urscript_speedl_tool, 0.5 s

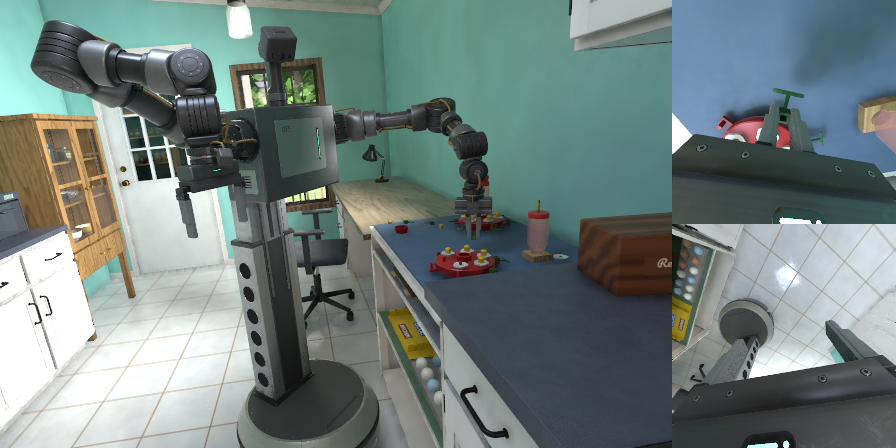R -251 172 749, 0 100 0, -61 0 -79, 110. L 413 394 1213, 0 100 0, 92 0 -39, 15. Base. Camera 481, -2 25 97, 100 10 0

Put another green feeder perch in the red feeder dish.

speedl(in_tool([0.000, 0.000, 0.000, 0.00, 0.00, 0.00]), a=5) # right
rq_move(0) # right
speedl(in_tool([-0.042, -0.020, 0.031, -0.01, 0.00, 0.08]), a=5) # left
rq_move(236) # left
set_base([0.000, 0.000, 0.000])
